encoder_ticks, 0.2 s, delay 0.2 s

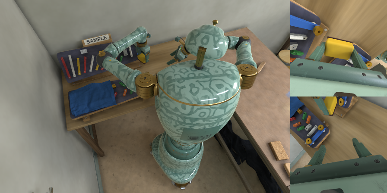R joints 87 28 -84 123 81 -70 54, 418 55 192, 25 62 -75, 91 -42 -4, 79. L joints 93 49 -84 105 124 -113 40, 487 238 157, 0 0 -100, -79 -61 0, 72. Torso joints 299. Base. Camera -469 253 1120, 55 0 -84, -8 -100 -5
3034,2364,1098,3452,2965,1250,2661,79,3101,2609,1093,3244,3453,767,2502,72,299,0,0,2048

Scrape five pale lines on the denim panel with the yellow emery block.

3034,2365,1098,3455,2964,1249,2664,79,3103,2610,1092,3248,3454,766,2505,62,299,6,40,2207
